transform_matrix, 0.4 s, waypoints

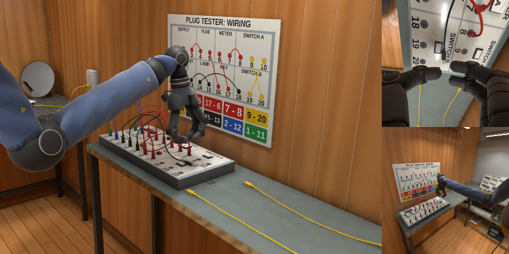R 831 -106 123, 11 -12 -99, 96 29 7, 13, tips 0 -18 159, 15 17 160, -15 17 160. Base. Camera 244 -1148 546, 47 83 -30, 87 -49 1
matrix: -0.273 0.956 0.111 0.831 0.951 0.285 -0.121 -0.106 -0.147 0.072 -0.986 0.123; gripper: 0.013; thumb: 0.000 -0.018 0.159; index: 0.015 0.017 0.160; middle: -0.015 0.017 0.160
base: 0.000 0.000 0.000

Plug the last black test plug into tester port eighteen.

matrix: -0.274 0.957 0.092 0.841 0.951 0.284 -0.119 -0.114 -0.140 0.055 -0.989 0.045; thumb: 0.000 -0.019 0.159; index: 0.015 0.018 0.160
